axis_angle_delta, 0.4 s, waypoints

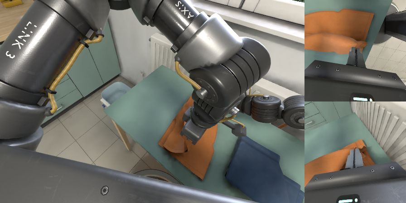R 544 -182 82, 57 61 -55, 73 -68 0, 3. L 307 -81 145, 0 1 -100, -87 50 0, 4. Base. Camera 122 14 564, 57 11 -81, 19 -98 0

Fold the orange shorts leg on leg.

right position: 0.4 0.6 0.3; rotation: 0.56 -0.48 0.67 4.0; gripper: 0.5
left position: 0.5 0.9 0.4; rotation: 0.72 -0.06 -0.69 2.6
base: 0.0 0.0 0.0
